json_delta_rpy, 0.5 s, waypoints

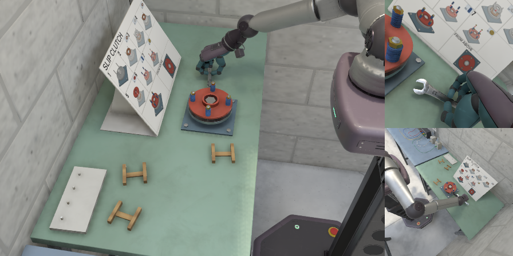R 502 -380 882, 6 1 -100, 99 13 6, 1, tips 18 34 107, 19 56 107, 7 45 64, -9 42 57, -21 42 52. Base. Camera 360 815 1875, 12 -68 -73, -99 -17 0

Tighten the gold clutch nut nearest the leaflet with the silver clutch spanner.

{"arm": {"position": {"x": 6.7, "y": 2.3, "z": 51.2}, "grip": 0.00, "thumb": {"thumb_x": 0.0, "thumb_y": 5.6, "thumb_z": -3.1}, "index": {"index_x": 0.5, "index_y": -3.5, "index_z": -1.6}, "middle": {"middle_x": 0.0, "middle_y": 0.0, "middle_z": -0.5}, "ring": {"ring_x": -1.3, "ring_y": 0.2, "ring_z": -0.6}, "little": {"little_x": 0.0, "little_y": 0.0, "little_z": -1.0}}}
